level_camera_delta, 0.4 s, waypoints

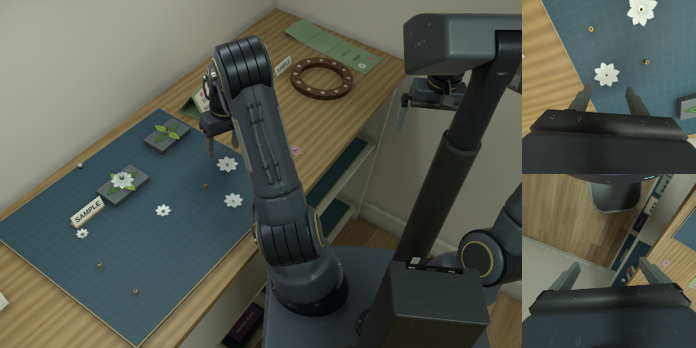R 426 820 936, 0 100 0, -100 0 8, 110. L -34 1003 1032, -1 100 0, -85 -1 -52, 63. Base. Camera 1930, 5 73 68, 100 -6 0

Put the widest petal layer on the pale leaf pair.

R500500500500500500500 L513525492500500500500 B500500500
